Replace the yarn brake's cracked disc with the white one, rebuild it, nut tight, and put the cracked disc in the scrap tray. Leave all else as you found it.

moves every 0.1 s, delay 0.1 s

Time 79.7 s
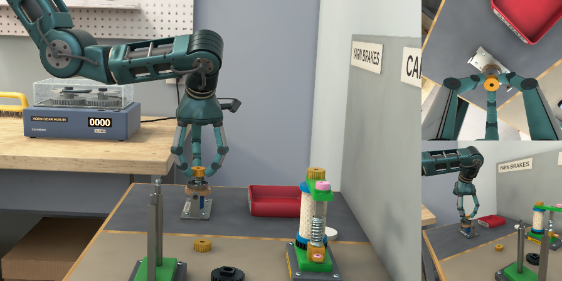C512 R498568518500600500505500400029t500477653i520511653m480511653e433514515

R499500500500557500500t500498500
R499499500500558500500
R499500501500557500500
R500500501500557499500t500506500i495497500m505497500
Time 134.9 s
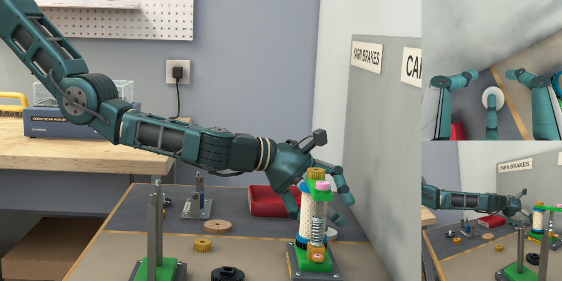C512 R559578484573566483436558449058t500462652i533519652m469518652e446533505

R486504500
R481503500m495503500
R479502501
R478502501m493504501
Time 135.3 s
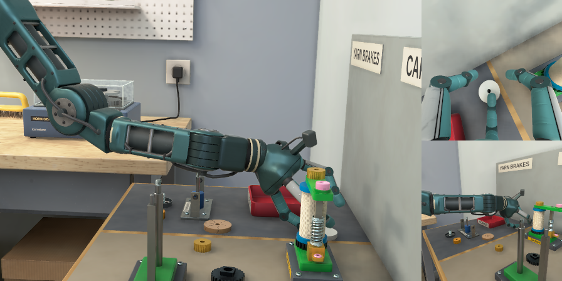C512 R553579483573566483436558449057t500462652i533519652m470517651e438540507

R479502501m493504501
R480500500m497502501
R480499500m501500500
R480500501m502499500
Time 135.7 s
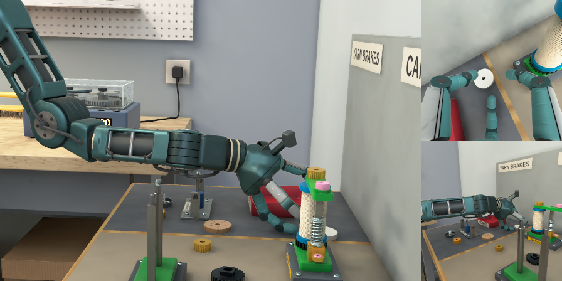C512 R544579483573566483436557449062t500462652i533519652m464521653e430546509

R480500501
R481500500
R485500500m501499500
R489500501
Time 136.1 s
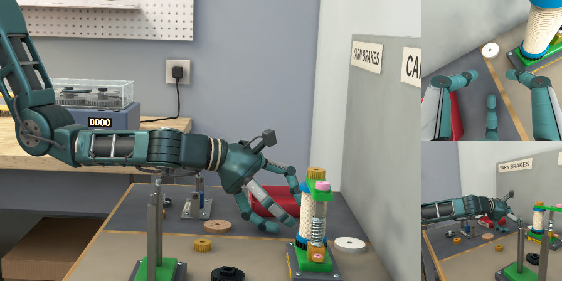C512 R537579484573566483436557449060t500462652i533519652m466520652e423550511

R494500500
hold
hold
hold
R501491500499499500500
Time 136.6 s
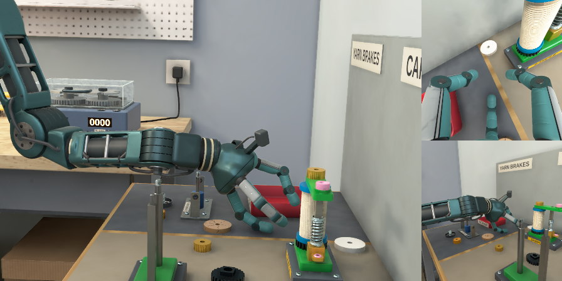C512 R535579484573566483436557449060t500462652i533519652m467519652e421551511

R502482500496498502500
R508475499491495504500
R513475499487492506500t500502500i498499500m502499500
R517477497486491507500t500507500i493496500m507496500
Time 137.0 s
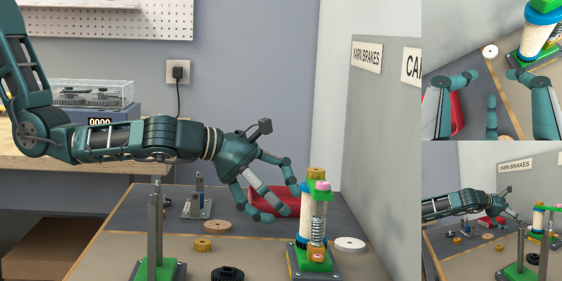C512 R537572483572567481437550441060t500462652i533519652m467519652e426548510

R519481496485491508500t500511500i490494500m510494500
R520484496485491508500t500511500i490494500m510494500
R520485497485491508500t500511500i490494500m510494500
R521486497485491507500t500502500i497498499m504498499
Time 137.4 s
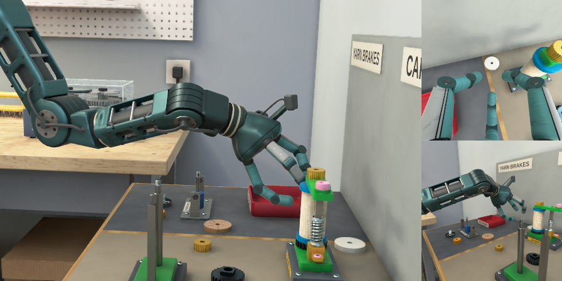C512 R545564482567570475441529424038t500473652i524514652m476514653e437541506

R522487497485491507500t500507498i490494496m510494496
R523489496485491508500t500502500i498499500m502499500
R523489496485491508500t500505499i495497499m506497498
R525489495485491507500t500498501i503502502m498501502
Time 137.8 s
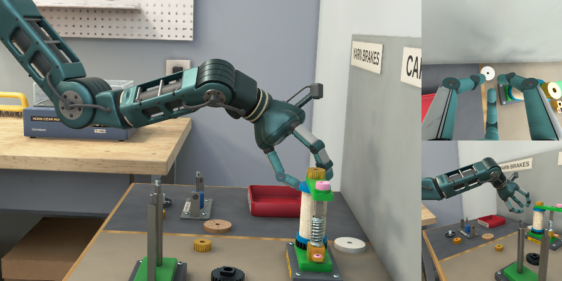C512 R554559480563571468450506414023t500479651i517510651m483510651e449530505

R525489495485492507500t500501500i498499500m502499500
R523490496487493506500t500507497i491495496m509495496
R518492498490494505500t500501500i499499500m501499500
R510496498t500506498i493496497m507496497
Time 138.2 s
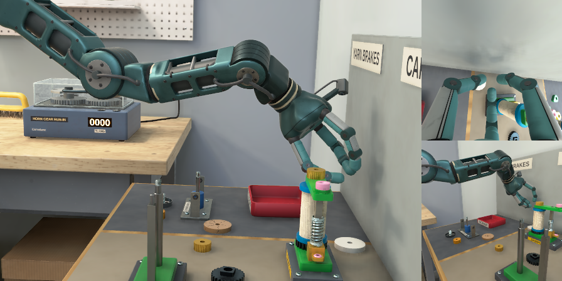C512 R563555478560570461460484410014t500483650i513507650m488507650e460516504

Rt500495502i506503503m493504503
R500500500500500500500
Rt500495502
hold
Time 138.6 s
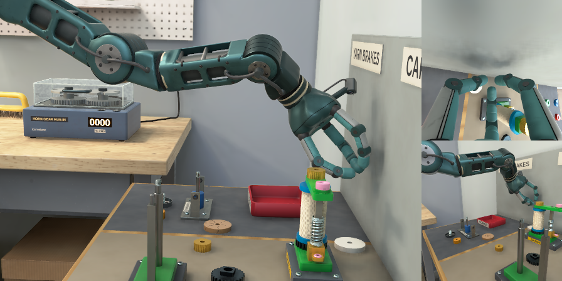C512 R565555478560569460463480409022t500480652i516509652m484509652e461513504

R500505500e500504500
R500512500e500511500
R500521500e500518500
R500526500e500521500
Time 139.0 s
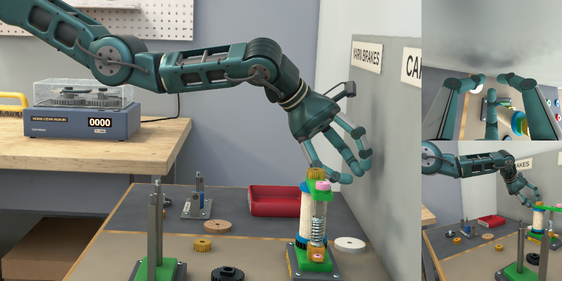C512 R565558478560569460462480409025t500479652i517510652m482510652e461517504

R500524500e500521500
R500522500e500520500
R500519500e500520500
R500520500e500520500
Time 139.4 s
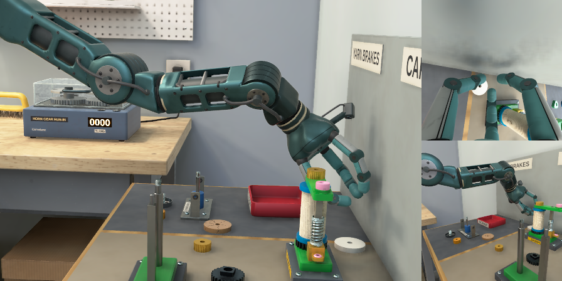C512 R565568478560569460462480409025t500479652i517510652m482510652e461526504

R500519500e500521500
R500520500e500521500
R500515500e500521500
R500508500e500514500
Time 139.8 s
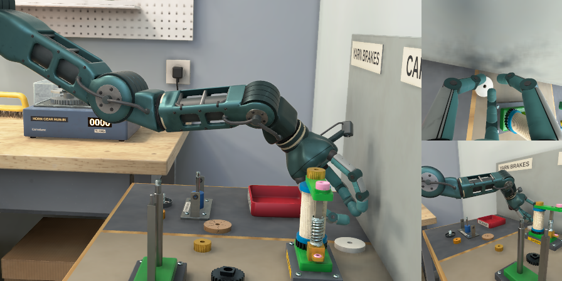C512 R565576478560569460462481409025t500479652i517510652m482510652e461534504

hold
hold
hold
hold
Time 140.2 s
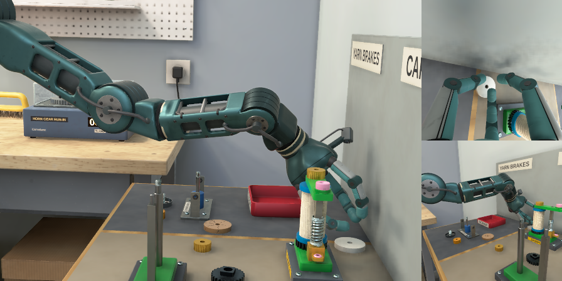C512 R565577478560569460462481409025t500479652i517510652m482510652e461536504

R499506501
R499511501
R499513500
R500510500
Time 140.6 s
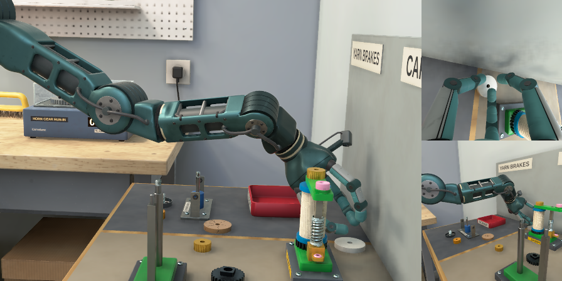C512 R565580478560569460462481409025t500479652i517510652m482510652e461536504

R500508500
R500506500
hold
hold
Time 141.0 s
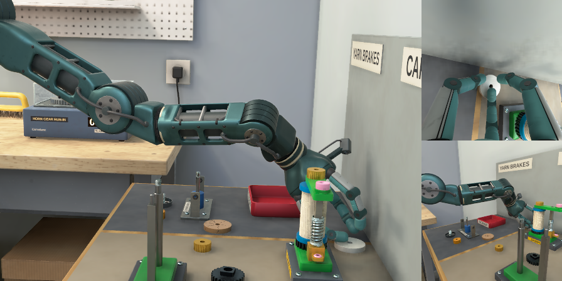C512 R565582478560569460462480409024t500479652i517510652m484510651e461536504

hold
R497503502501500502500m497501502
R492503504503501503500
R485502506504503504500m496502502
R479502508506504505500
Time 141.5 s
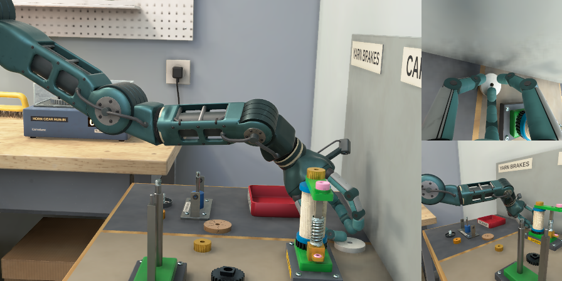C512 R563582478558571461462482409023t500479652i517510652m485509651e459539504

R477502509506504506500m495503502
R477501508506504506500
R477500508506505506500m501500500
R477500508506505507500
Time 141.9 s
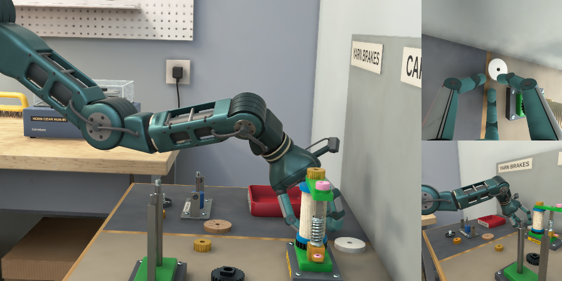C512 R554583482550579464458486410026t500479652i517510652m480511653e454546506

R478500508506504507500
R478500508506504506500
R478500508506504506500
R478500508506504506500
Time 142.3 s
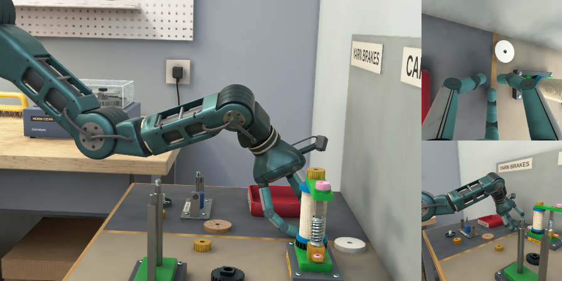C512 R544583485541586469454490412025t500479652i517510652m482511653e451551506

R482500506505504505500
R486501504504503504500
R493500502
R498500501
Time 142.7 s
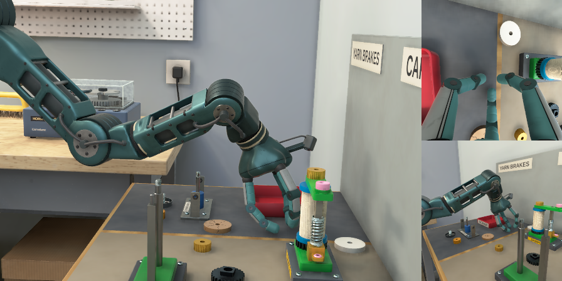C512 R537584488534590473450492413025t500479652i517510652m482510653e449553507

hold
hold
R501491501502502499500t500498500i503502500m498501499
R501481503505505498500
R503473504508508495500m498501500
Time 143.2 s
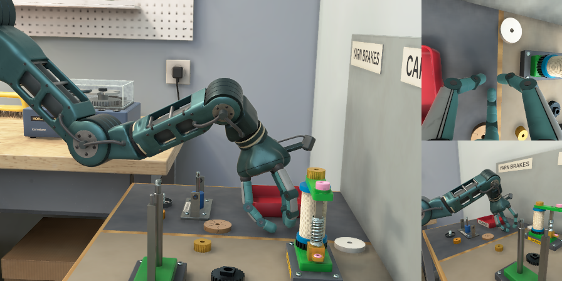C512 R537581488534590474449494414027t500478652i519511652m481511652e450552506

R505472505511511494500
R508473504513513493500
R512475503513513493500
R516481500513513492500
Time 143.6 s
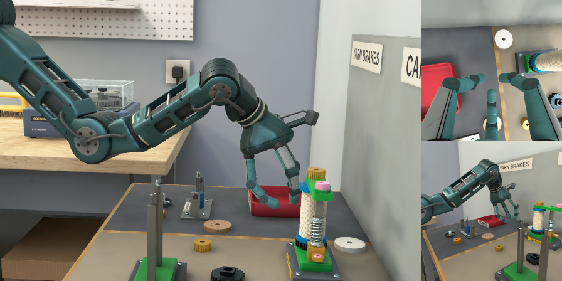C512 R540570490538591483436512424030t500477652i520512652m480512653e451550505

R520487497513513492500
R522496494513513492500
R523503492512513493500
R522509490512513492500
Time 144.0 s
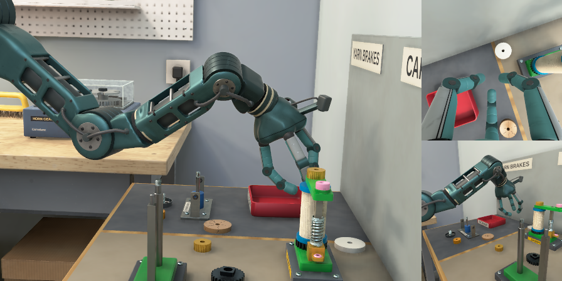C512 R548566489545589492426532441030t500477652i520512652m480512653e452548503

R520511489512513492500
R518515489513512492500
R518516489513513492500
R519518488513513492500
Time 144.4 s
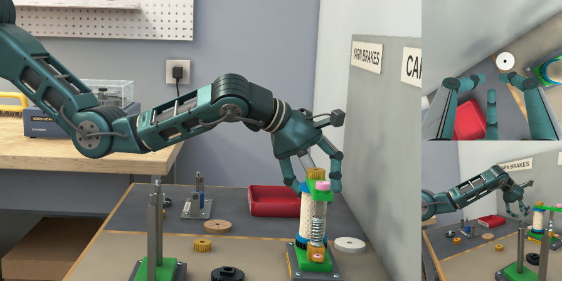C512 R557571485553585499421549462030t500477652i520512652m480512653e452547501

R519519488512512492500
R516518489510511493500
R512515491508509495500
R507508495504505497500
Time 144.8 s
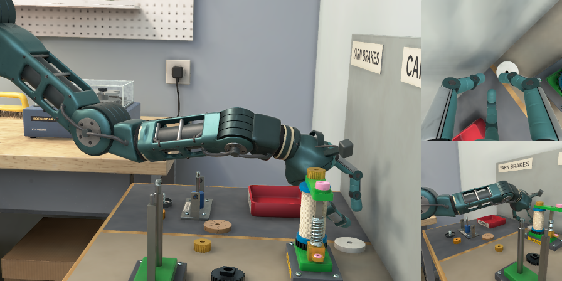C512 R564578480561579503422561485030t500477652i520512652m480512653e454545500

R502503498
hold
hold
hold
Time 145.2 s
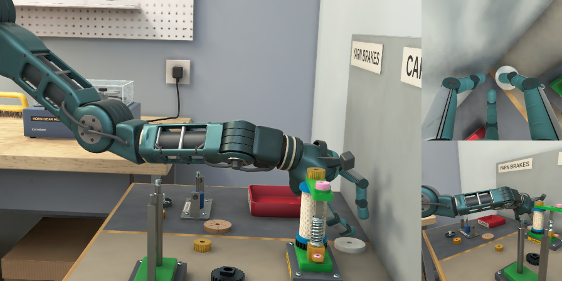C512 R565580479563578503423563488030t500477652i520512652m480512653e454544500

R500505500
R501510501
R501511501
R500508501
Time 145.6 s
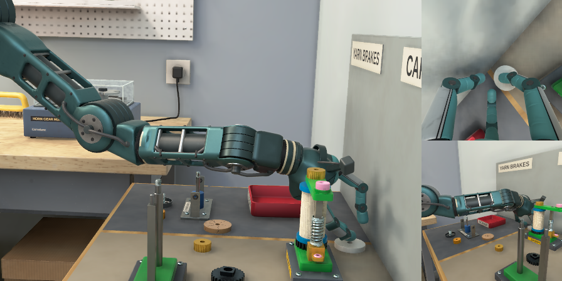C512 R566583480563578503423563488030t500477652i520512652m480512653e454544500

R498504501500499501500
R495503503499498502500
R493501504499497503500i501500501
R492502504499496504500
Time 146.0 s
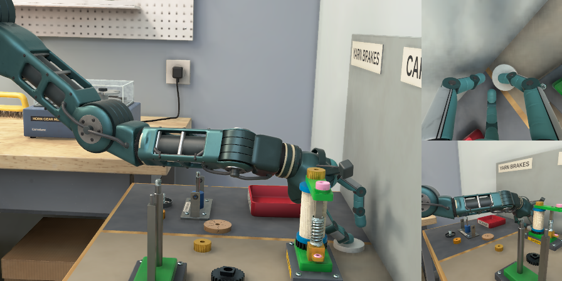C512 R564583481561579503422561486030t500477652i520511652m480512653e453545500

R491502504499496504500
R492502504499497503500
R495502503499498502500
Ri502501501
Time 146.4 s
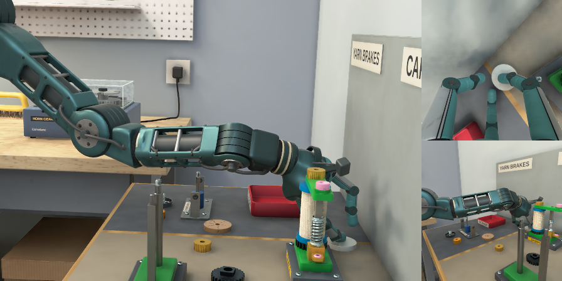C512 R561584482558581504420557481029t500477652i519511652m480512653e452547500

hold
R500501500
R499501500501500501500i503502502
R495501502500498502500
R490502505499495504500
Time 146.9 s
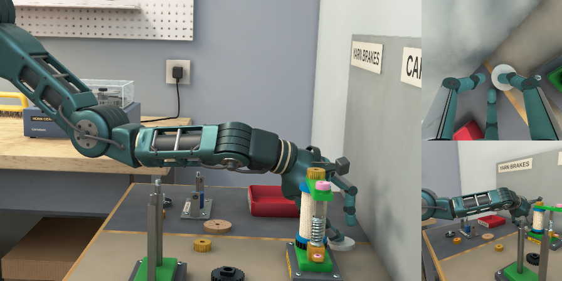C512 R561584482557582505420557481029t500477652i519511652m480512653e452547500

R485502507497493507500
R481503509497492508500
R480503510497492509500
R479503510497491509500
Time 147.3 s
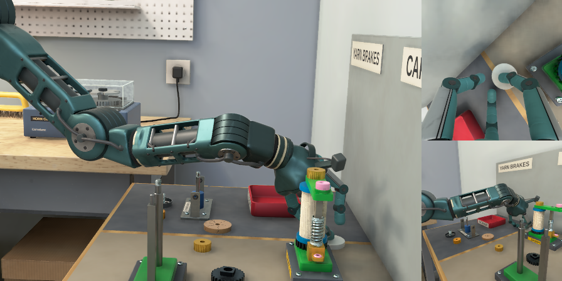C512 R554584484550587506418549471030t500477652i521512653m480512653e450549501

R479503510497491509500i502501500
R479503509498491509500
R480503509498491509500
R480503509497491509500
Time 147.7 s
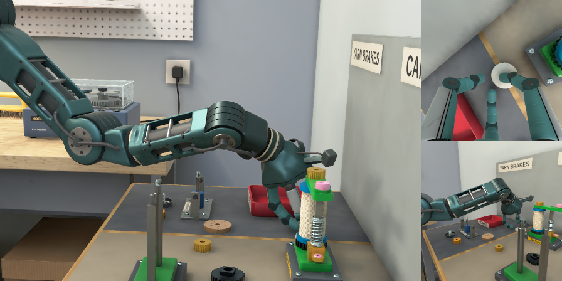C512 R546584488539592507417538458031t500477652i521512653m480512653e449551501

R480503510497491509500i500500501
R480503510497492509500i499500500
R483503509498493508500
R487503507499495506500i498499500
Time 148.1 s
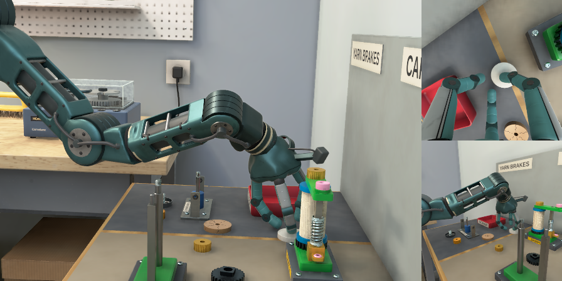C512 R538584491527596506419526447032t500477652i522513653m480512653e449551502

R492503504500497504500i498499500
hold
hold
Ri499499500
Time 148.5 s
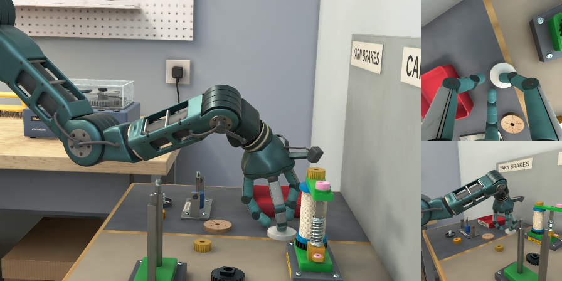C512 R535584492524597506420523444030t500477652i520512653m480512653e449551502

R500501501
R500494501500500502500
R501485500499500505500t500497500i502501500m498501500
R504479493497500510500t500491500i507504500m493504500
R506482486496500514500t500486500i512507500m488507500
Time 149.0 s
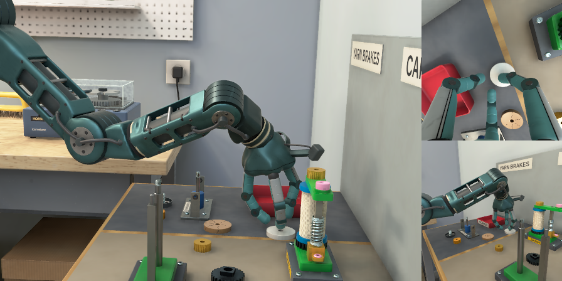C512 R535581492519598505419518444032t500475652i520512653m479512653e453546501

R505494485496500514500t500488500i512507500m489507500
R504505488497500511500
R502507494498500507500
R501503498
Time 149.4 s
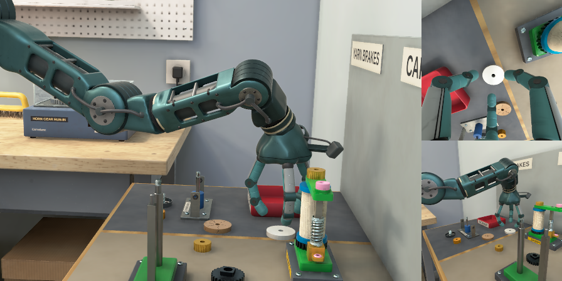C512 R537579486501600500418501443059t500462652i533519653m468519653e461532499

hold
hold
R499508500
R498516501
